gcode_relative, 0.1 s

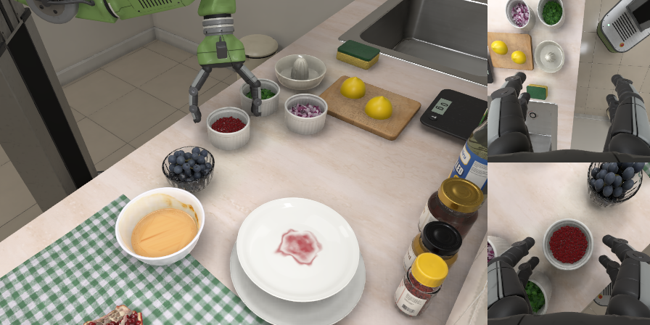R 464 -377 57, 1 -45 -89, -100 -3 0, 104, tips 18 -60 146, 18 60 146, -18 59 146, -18 -60 146. L 608 -96 250, 0 -15 -99, -73 68 -10, 126, tips 18 74 147, 18 -74 147, -18 -74 147, -18 74 147. Camera 449 -1010 530, 5 71 -70, 99 -10 -3

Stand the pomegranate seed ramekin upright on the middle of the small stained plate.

T1 G91 G1 X0.0 Y-2.6 Z-6.6 A0.0 B0.0 C0.0 S95.7
T1 M100 (thumb) 0.0 3.1 0.0
T1 M100 (index) 0.0 -3.0 0.0
T1 M100 (middle) 0.0 -3.2 0.0
T1 M100 (ring) 0.0 3.0 0.0
